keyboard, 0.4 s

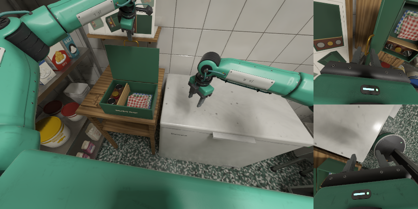R 198 462 391, 0 100 -1, 45 -1 -89, 60. L -137 260 669, -12 89 44, -15 42 -90, 28. Base. Head 9 52. Camera 652, 0 79 62, 100 0 0

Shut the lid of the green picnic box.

L> a5 f25 w10
